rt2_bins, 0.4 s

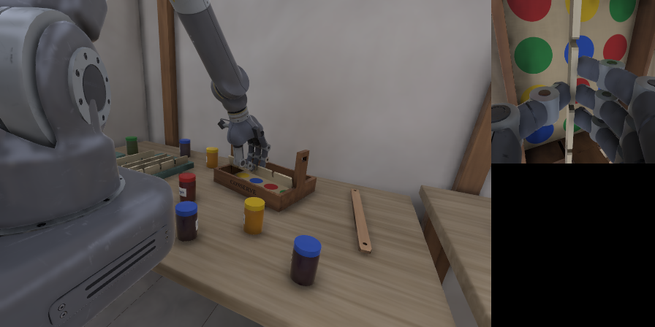R 656 28 97, 41 -12 -91, 86 -27 42, 0, tips 0 -13 175, 30 10 178, 0 10 178, -30 10 178. Base. Camera -53 -277 364, 86 40 -33, 44 -90 5

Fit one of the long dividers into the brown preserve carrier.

0 130 128 127 136 153 129 255 128 128 128 128 128 128 128 128 128 128 128 128 128 128 128
